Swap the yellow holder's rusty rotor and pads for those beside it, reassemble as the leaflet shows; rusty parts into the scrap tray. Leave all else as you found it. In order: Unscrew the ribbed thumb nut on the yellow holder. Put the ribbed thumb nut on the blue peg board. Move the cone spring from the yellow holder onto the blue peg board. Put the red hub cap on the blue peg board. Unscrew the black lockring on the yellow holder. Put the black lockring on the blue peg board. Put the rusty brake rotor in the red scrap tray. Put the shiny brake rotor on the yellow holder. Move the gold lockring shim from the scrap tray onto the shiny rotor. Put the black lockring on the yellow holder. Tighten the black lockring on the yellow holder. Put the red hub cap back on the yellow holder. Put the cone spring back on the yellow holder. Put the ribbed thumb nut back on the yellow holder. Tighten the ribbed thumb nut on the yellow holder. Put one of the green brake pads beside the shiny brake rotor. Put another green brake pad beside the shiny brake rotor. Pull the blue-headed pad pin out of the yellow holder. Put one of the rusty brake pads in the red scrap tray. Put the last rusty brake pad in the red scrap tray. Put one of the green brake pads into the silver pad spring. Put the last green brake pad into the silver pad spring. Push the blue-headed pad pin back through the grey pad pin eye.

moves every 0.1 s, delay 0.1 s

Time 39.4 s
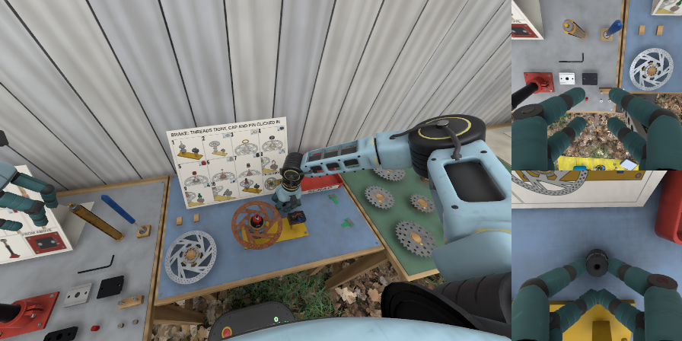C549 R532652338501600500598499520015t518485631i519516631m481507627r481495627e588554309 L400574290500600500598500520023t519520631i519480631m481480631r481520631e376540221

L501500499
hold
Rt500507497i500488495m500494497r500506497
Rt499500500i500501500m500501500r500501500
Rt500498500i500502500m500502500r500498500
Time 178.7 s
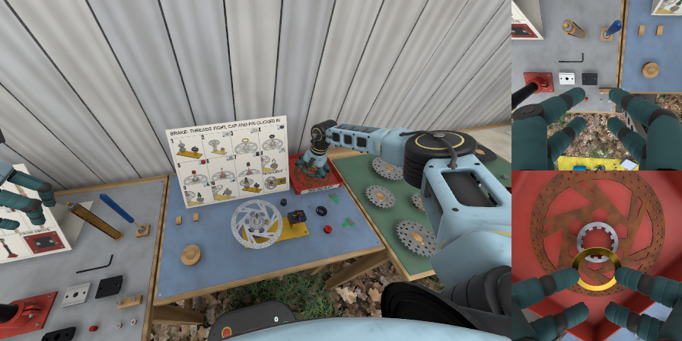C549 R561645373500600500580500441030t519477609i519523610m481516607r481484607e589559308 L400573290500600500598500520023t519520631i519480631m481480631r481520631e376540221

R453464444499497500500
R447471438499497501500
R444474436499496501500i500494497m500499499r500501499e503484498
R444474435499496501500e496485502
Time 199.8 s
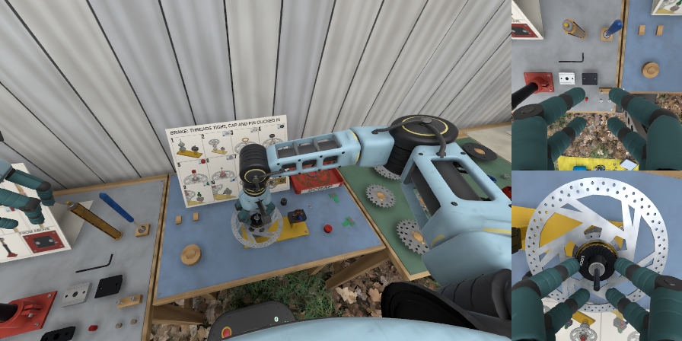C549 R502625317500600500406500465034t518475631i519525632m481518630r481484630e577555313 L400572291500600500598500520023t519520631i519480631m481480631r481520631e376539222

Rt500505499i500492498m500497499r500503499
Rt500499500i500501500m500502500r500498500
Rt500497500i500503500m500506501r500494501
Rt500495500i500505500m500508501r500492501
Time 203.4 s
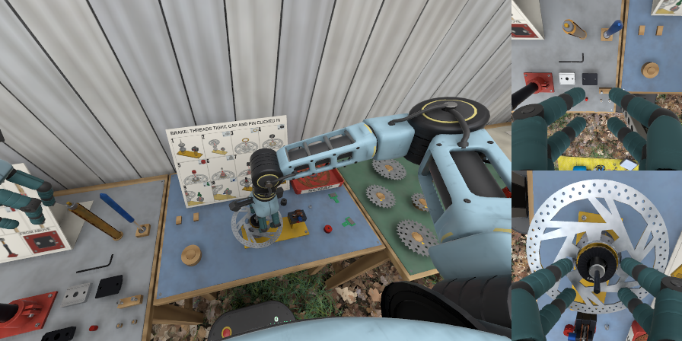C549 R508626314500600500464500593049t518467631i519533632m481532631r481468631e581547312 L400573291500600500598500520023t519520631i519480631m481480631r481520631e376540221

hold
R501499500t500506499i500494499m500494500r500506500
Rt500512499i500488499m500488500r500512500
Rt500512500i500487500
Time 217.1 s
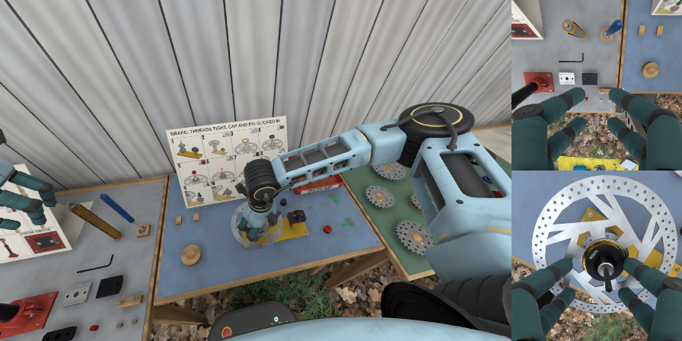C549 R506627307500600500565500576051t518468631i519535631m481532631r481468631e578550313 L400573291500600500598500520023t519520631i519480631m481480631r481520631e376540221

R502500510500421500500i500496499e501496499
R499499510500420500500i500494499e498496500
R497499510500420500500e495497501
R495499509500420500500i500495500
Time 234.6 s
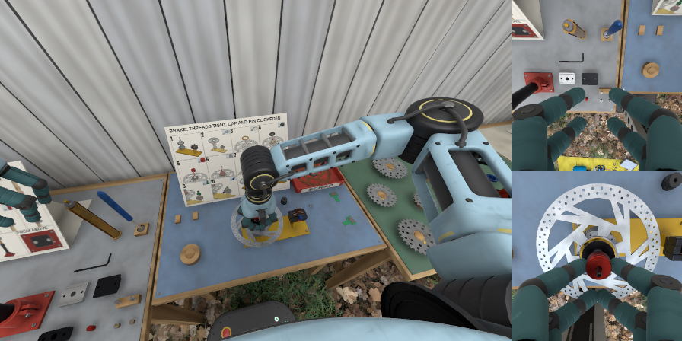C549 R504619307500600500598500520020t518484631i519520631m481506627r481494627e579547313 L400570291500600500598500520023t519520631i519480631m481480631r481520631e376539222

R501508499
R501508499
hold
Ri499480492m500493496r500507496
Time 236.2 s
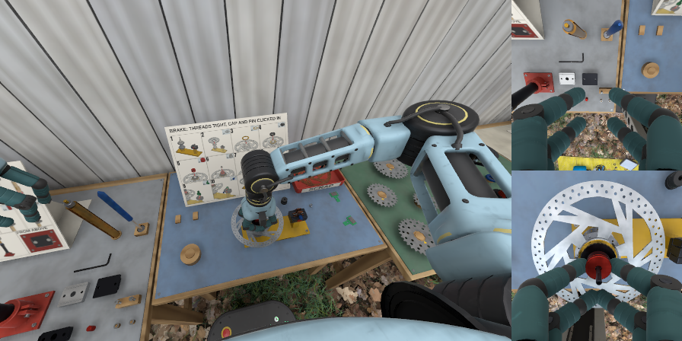C549 R505621307500600500598500520018t519484630i519519631m481505627r481495627e579548313 L400570290500600500598500520023t519520631i519480631m481480631r481520631e376539222

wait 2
Rt500514495i500477491m500485492r500514492
Rt500499500i500500499m500499500r500499500
Rt500498500i500502500m500502500r500498500
Rt500496500i500504500m500504500r500496500
Rt500492500i500508500m500513502r500488502
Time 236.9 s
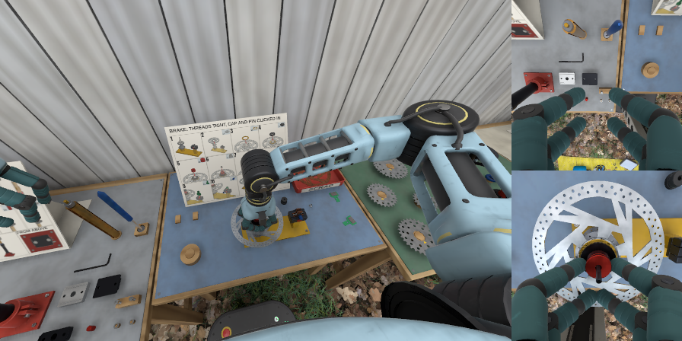C549 R505621307500600500598500520024t519482631i519522631m481507628r481493628e579548313 L400570290500600500598500520023t519520631i519480631m481480631r481520631e376539222

Rt500490500i500509500m500515503r500485503
Rt500494500i500504500m500514503r500486503
Ri500499500m500510502r500490502
Rm500506501r500494501
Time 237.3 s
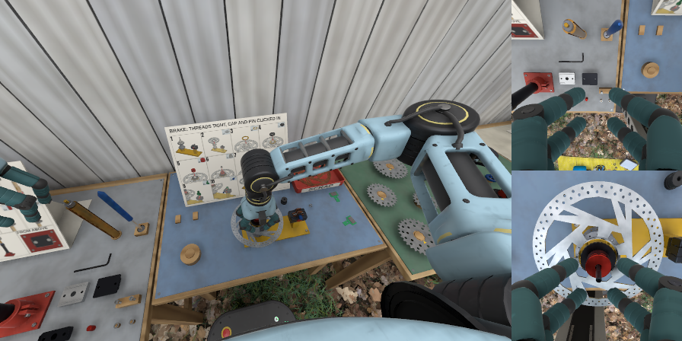C549 R505621307500600500598500520039t519473631i519529631m481521630r481479630e579548313 L400570291500600500598500520023t519520631i519480631m481480631r481520631e376539222

hold
R501492499m500502500r500498500
R501478499
R505465501m500501500r500499500
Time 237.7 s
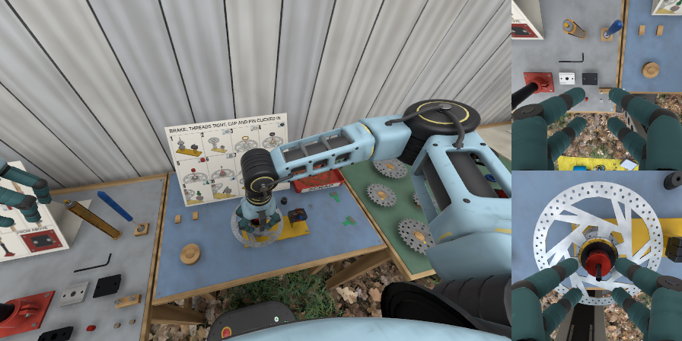C549 R505619307500600500598500520037t519473631i519526631m481525631r481475631e579548313 L400570291500600500598500520023t519520631i519480631m481480631r481520631e376539222

R510458504
R525467512
R545486522
R563506531e558505472
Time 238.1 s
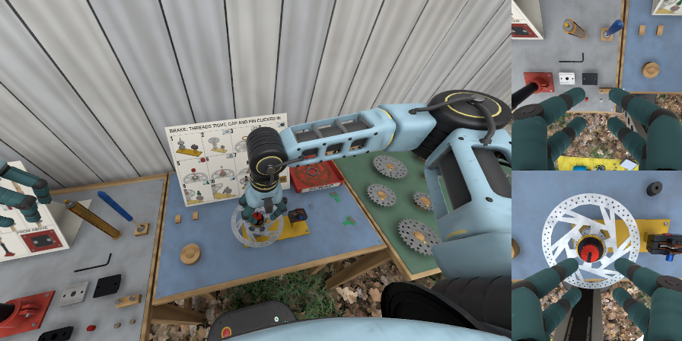C549 R509608310500600500598500520036t519474631i519526631m481526631r481475631e583543311 L400570291500600500598500520023t519520631i519480631m481480631r481520631e376539222

R574517536e561509465
R578522538
R578523538
R576526537
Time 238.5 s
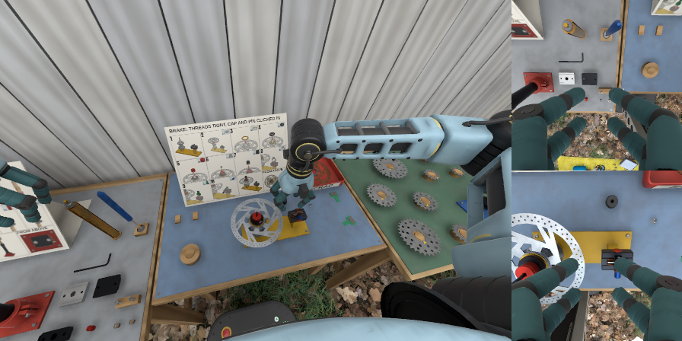C549 R531613321499600500598501520036t519474631i519526631m481526631r481474631e602545301 L400570291500600500598500520023t519520631i519480631m481480631r481520631e376539222

R573532535
R561542530
R544554521
R526562512
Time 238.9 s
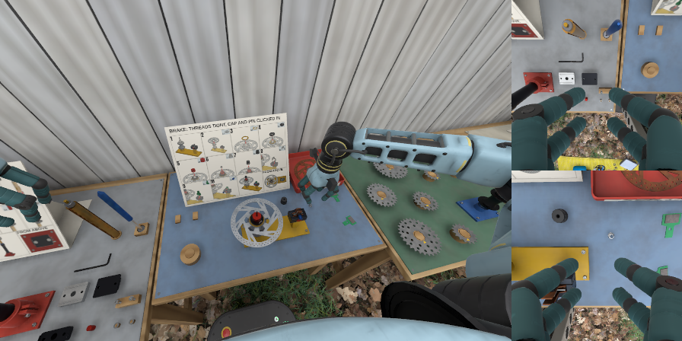C549 R552624332499600499598501520036t519474631i519526631m481526631r481474631e613550290 L400570291500600500598500520023t519520631i519480631m481480631r481520631e376539222

R513565505e492515509
R505554501e490512511
R502534499
hold
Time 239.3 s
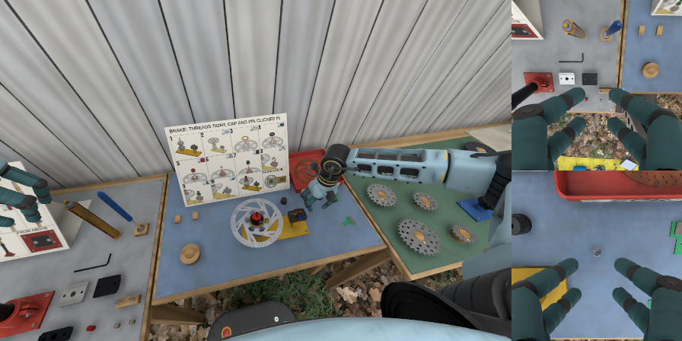C549 R557643334500600499598500520036t519474631i519526631m481526631r481474631e612555291 L400570291500600500598500520023t519520631i519480631m481480631r481520631e376539222

hold
R500502499
hold
R500501499t500504500i500495500m500495500r500504500
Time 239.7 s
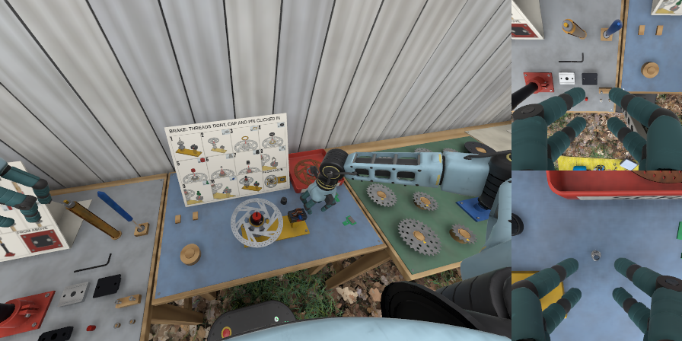C549 R557645334500600500598500520036t519474631i519526631m481526631r481474631e611556292 L400570291500600500598500520023t519520631i519480631m481480631r481520631e376539222

R500506499
R500512499t500504500i500495500
R500514500t500504500i500495500m500495500r500504500
R500513500t500504500i500496500m500496500r500504500
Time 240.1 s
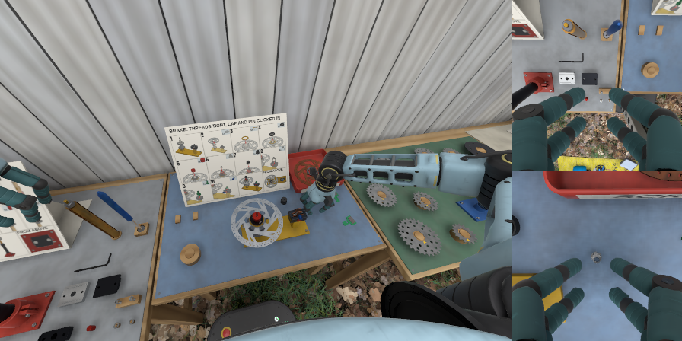C549 R557647334500600500598500520028t519478631i519521631m481521631r481478631e611557292 L400570291500600500598500520023t519520631i519480631m481480631r481520631e376539222

R500509499t500504500r500504500
Rt500506498i500489497m500490497r500510497
Rt500502500i500499500m500499500r500502500
Rt500507498i500488496m500489496r500510497
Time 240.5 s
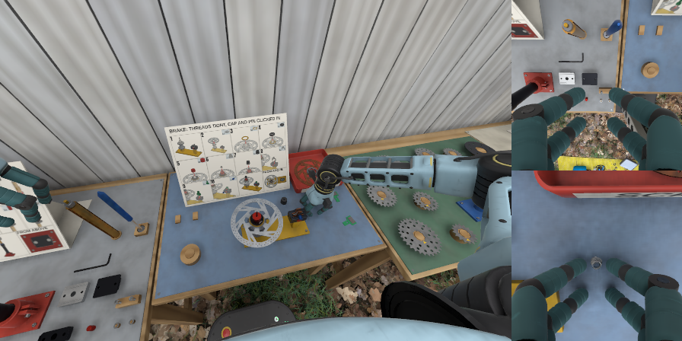C549 R557650334500600500598500520016t519483630i519515630m481515630r481484630e610558293 L400570291500600500598500520023t519520631i519480631m481480631r481520631e376539222

Rt500499501i500504501m500504501r500497501
Rr500497501
Rm500506502r500495502
Rt500497501
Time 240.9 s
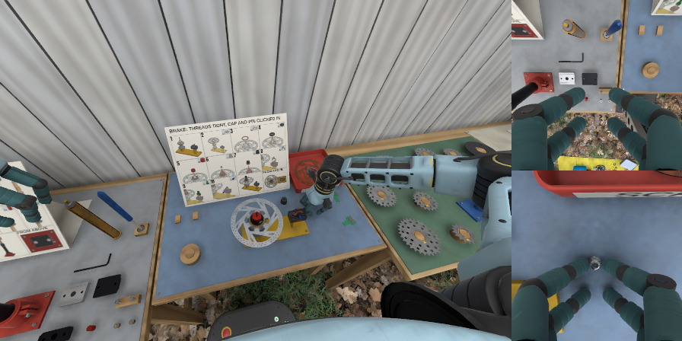C549 R557650334500600500598500520015t519484630i519515630m481516630r481485630e610558293 L400570291500600500598500520023t519520631i519480631m481480631r481520631e376539222

R499500500
Ri500502501
Rt500498501
R500500499r500499501
Rt499498501r500499500
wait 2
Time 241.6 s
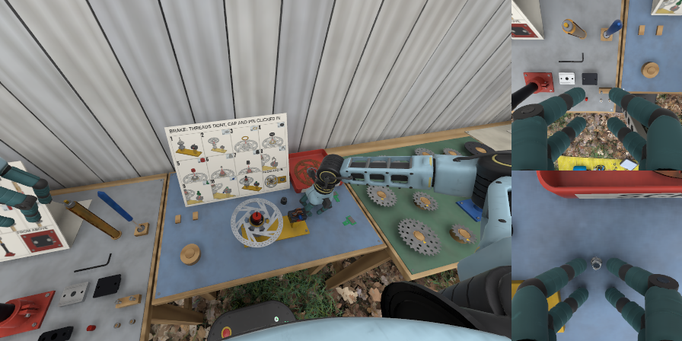C549 R557650334500600500598500520020t518482631i519518631m481517631r481482631e610558293 L400570291500600500598500520023t519520631i519480631m481480631r481520631e376539222

Rt500505500i500495500m500496500r500505500
hold
Rt500506500i500494500m500496500
Rt500506500i500494500m500496500r500505500
Rt500506500i500495500m500496500r500505500
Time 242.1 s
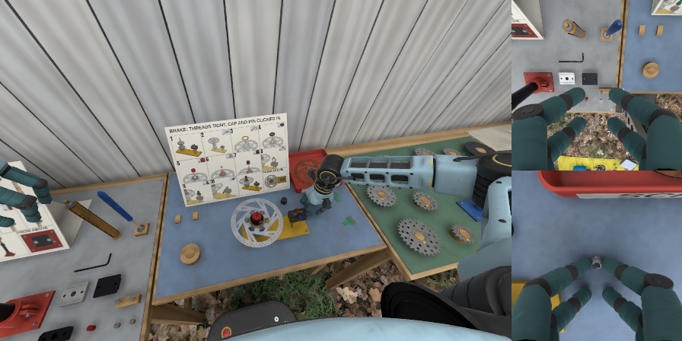C549 R557650334500600500598500520010t518487631i519513631m481513631r481487631e610558293 L400570291500600500598500520023t519520631i519480631m481480631r481520631e376539222

Rt500506500i500494500m500496500r500505500
Rt500500499i500499499m500496500r500505500
Rm500496500r500505500
Rm500496500r500504500
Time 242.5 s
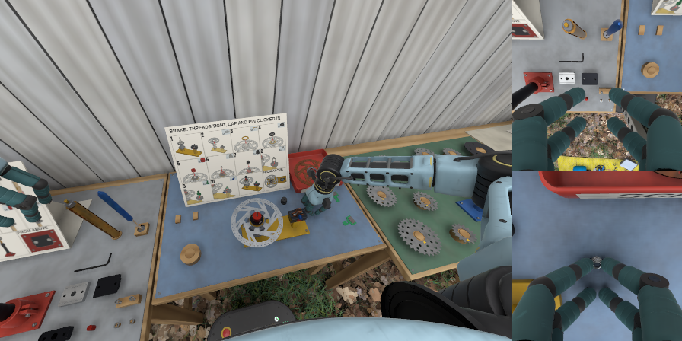C549 R557650334500600500598500520007t518489632i519512632m481509631r481492631e610558293 L400570291500600500598500520023t519520631i519480631m481480631r481520631e376539222

Rm500496500r500503500
Rt500503499i500496499m500498499r500503499
hold
Rr500503498
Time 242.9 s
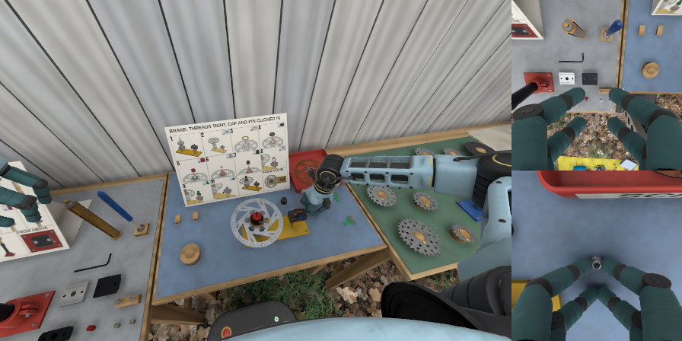C549 R557650334500600500598500520007t518488631i519512631m481508631r481494631e610558293 L400570291500600500598500520023t519520631i519480631m481480631r481520631e376539222

hold
hold
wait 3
R501498499
R501496499
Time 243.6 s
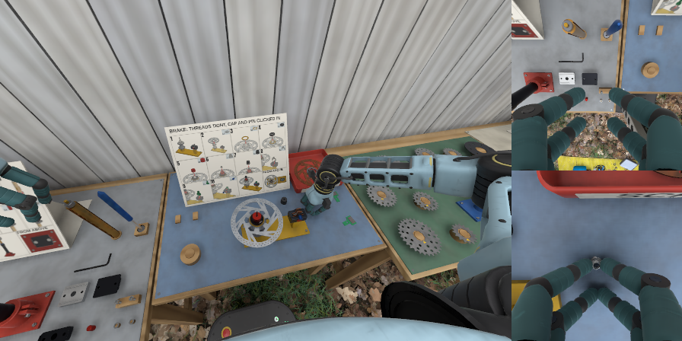C549 R557650334500600500598500520007t518489631i519511631m481508631r481494631e610558293 L400570291500600500598500520023t519520631i519480631m481480631r481520631e376539222

R500492500
R500488499
R500490499
hold
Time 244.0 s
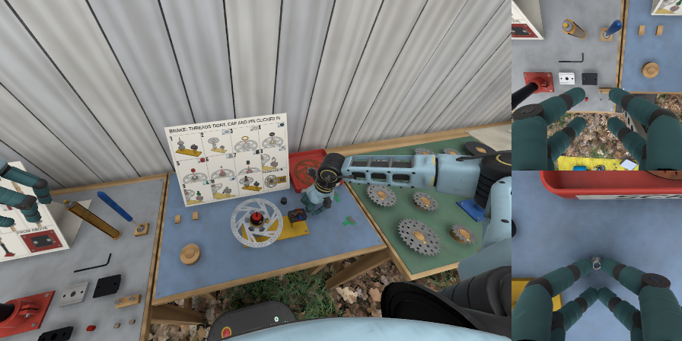C549 R557648334500600500598500520007t518489631i519512631m481508631r481494631e610557292 L400570291500600500598500520023t519520631i519480631m481480631r481520631e376539222

hold
hold
hold
R500476499
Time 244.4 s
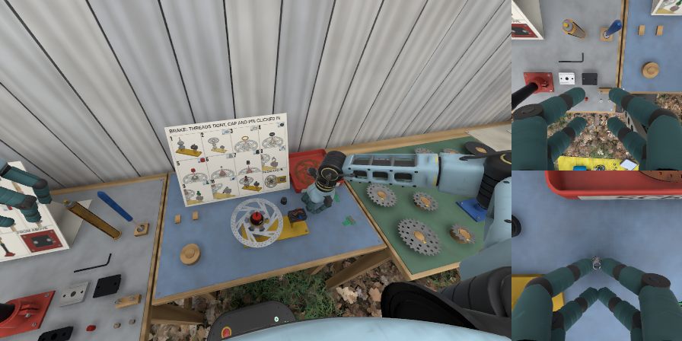C549 R557647334500600500598500520007t518489631i519512631m481508631r481494631e611557292 L400570291500600500598500520023t519520631i519480631m481480631r481520631e376539222

R499453499
R493434496
R483429490
R466438481e495481505
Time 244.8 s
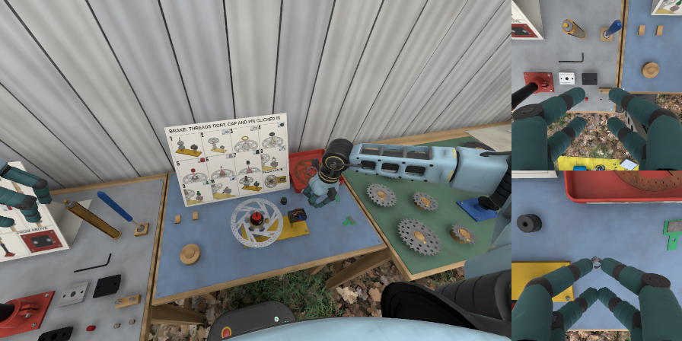C549 R556633334500600500598500520007t518489631i519512631m481508631r481494631e613554290 L400570291500600500598500520023t519520631i519480631m481480631r481520631e376539222

R451451473
R439463467
R433470463
R430473461
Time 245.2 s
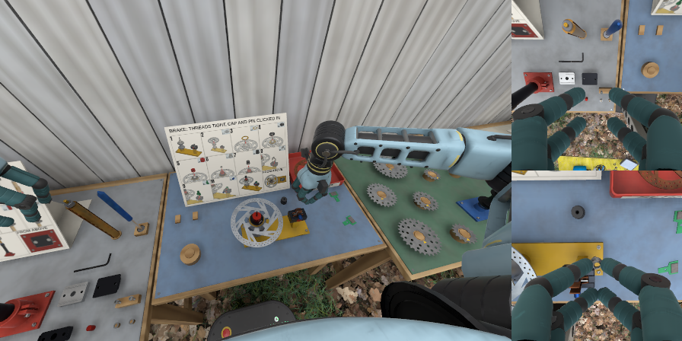C549 R540617326500600500598500520007t518489631i519512631m481508631r481494631e610548293 L400570291500600500598500520023t519520631i519480631m481480631r481520631e376539222

R430475461e450485537
R430475460e444483535
R432478461
R445492468
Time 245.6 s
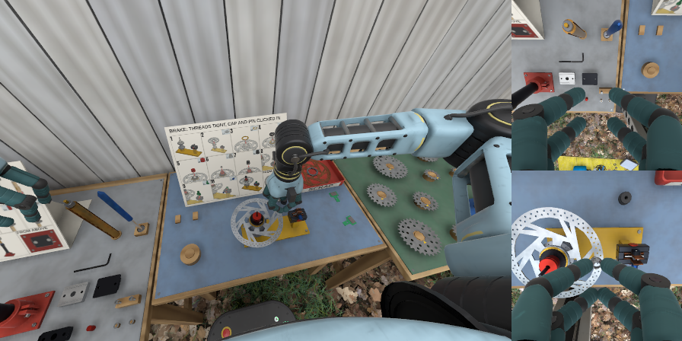C549 R518609314501600500598499520007t518489631i519512631m481508631r481494631e595544305 L400570291500600500598500520023t519520631i519480631m481480631r481520631e376539222

R461506477
R478512486
hold
hold
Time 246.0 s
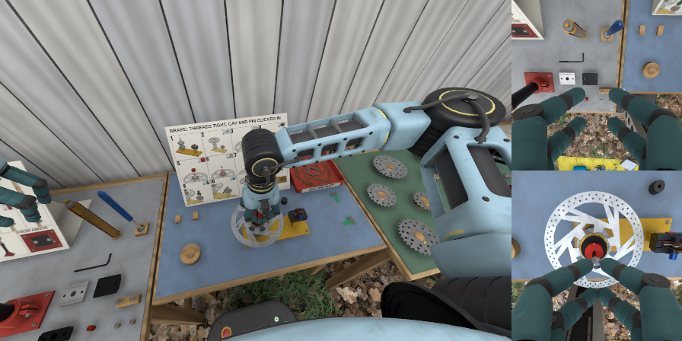C549 R505609308501600500598499520007t518489631i519512631m481508631r481494631e581542312 L400570291500600500598500520023t519520631i519480631m481480631r481520631e376539222

hold
hold
R501503500
R502506501
R502508501
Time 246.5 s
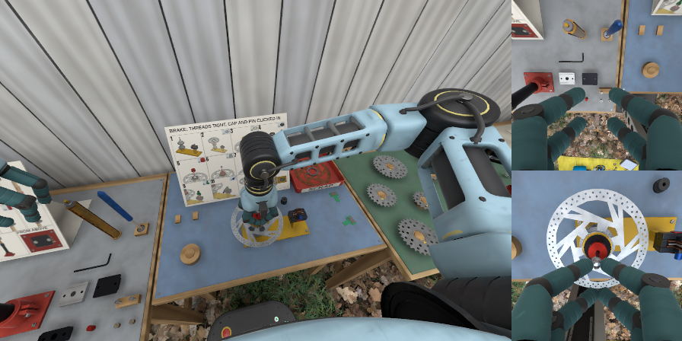C549 R505610307500600500598500520007t518489631i519512631m481508631r481494631e580543312 L400570291500600500598500520023t519520631i519480631m481480631r481520631e376539222

R502509500
R501509499
R501509499
R501510499
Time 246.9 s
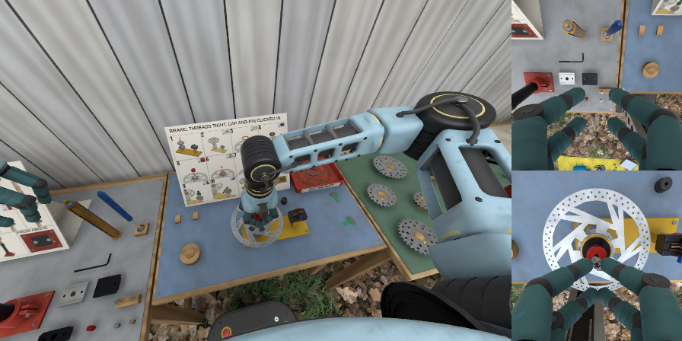C549 R505613308500600500598500520007t518489631i519512631m481508631r481494631e580544312 L400570291500600500598500520023t519520631i519480631m481480631r481520631e376539222

R501510499
R501508499
Ri500495498
hold
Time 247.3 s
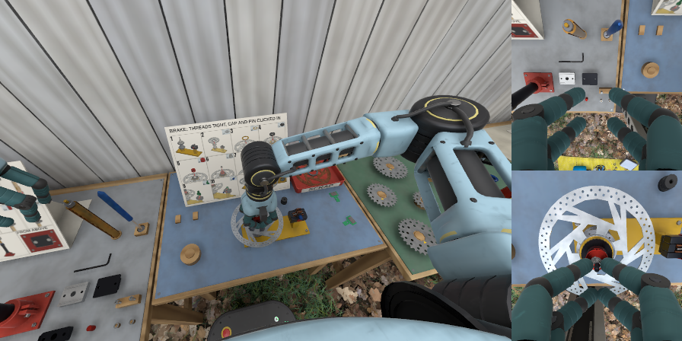C549 R505616308500600500598500520007t518489631i519512631m481508631r481494631e580546312 L400570291500600500598500520023t519520631i519480631m481480631r481520631e376539222

hold
hold
Rt500501500i500498500m500499500r500501500
Rt500501500i500501500m500501500r500501500
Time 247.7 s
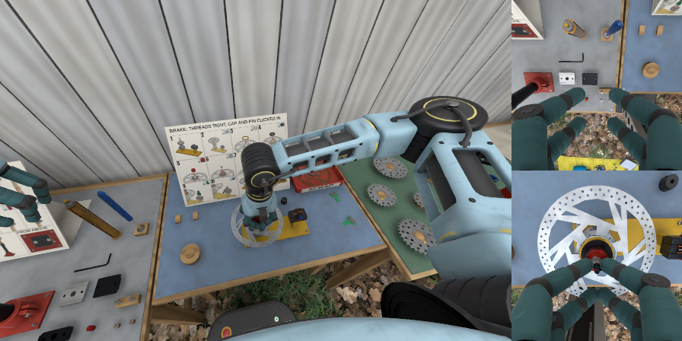C549 R505617308500600500598500520007t518489631i519511631m481508631r481494631e580546312 L400570291500600500598500520023t519520631i519480631m481480631r481520631e376539222

Rt500498500i500502500m500502500r500498500
Rt500496500i500504500m500504500r500496500
Rt500489500i500510500m500512500r500486500
Rt500489500i500510500m500513500r500484500
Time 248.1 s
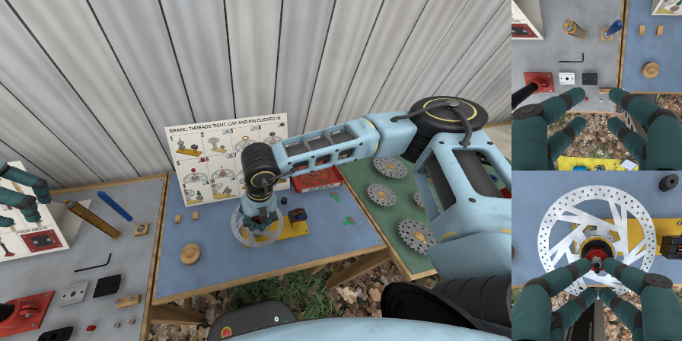C549 R505617308500600500598500520012t518486631i519514631m481511631r481492631e580546312 L400570291500600500598500520023t519520631i519480631m481480631r481520631e376539222

Rt500493500
hold
hold
hold
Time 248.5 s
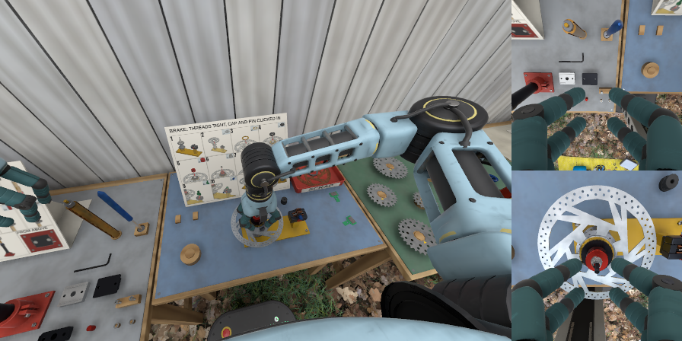C549 R505617308500600500598500520030t518477631i519523631m481522631r481478631e580546312 L400570291500600500598500520023t519520631i519480631m481480631r481520631e376539222

R501492499
R501478499
R508472508
R520478522
R534494538
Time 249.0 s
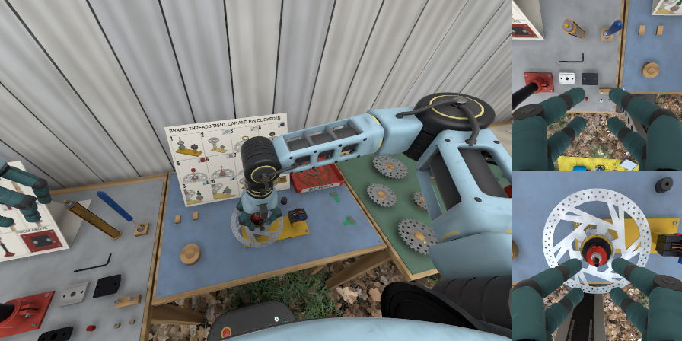C549 R505612308500600500598500520030t518477631i519523631m481523631r481477631e581544312 L400570291500600500598500520023t519520631i519480631m481480631r481520631e376539222

R545512550
R551526557e536512484
R553534559e528513486
R548543553e519515490
